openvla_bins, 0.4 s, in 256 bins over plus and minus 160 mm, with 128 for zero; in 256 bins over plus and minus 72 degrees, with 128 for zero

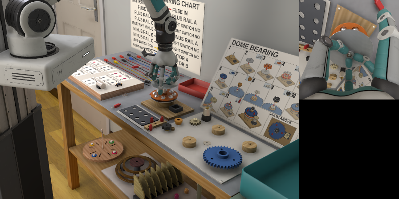R 62 -68 1537, 0 91 42, 99 -4 10, 18, tips 0 -16 132, 90 -29 145, 10 15 132, -11 14 132, -89 -29 145. Base. Camera 682, 0 -91 -42

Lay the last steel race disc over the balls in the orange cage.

128 152 140 128 128 128 6 128 125 131 128 128 128 129 130 131 127 131 130 128 128 128 128 128 128
